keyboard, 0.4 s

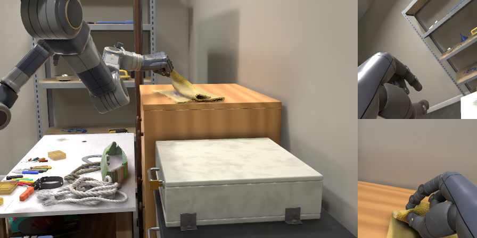R -36 113 1475, 51 65 57, 81 -58 -6, 0, tips 18 40 123, 27 54 124, 7 45 63, -10 44 55, -22 42 51. L -487 65 1554, -22 71 67, 22 71 -67, 7, tips 15 -31 124, 16 -63 125, 7 -43 74, -10 -40 66, -21 -39 59. Camera 1236, 0 19 98, 100 0 0

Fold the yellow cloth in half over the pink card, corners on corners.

R> a39 f25 w4 e3 l7 index -1 1 1
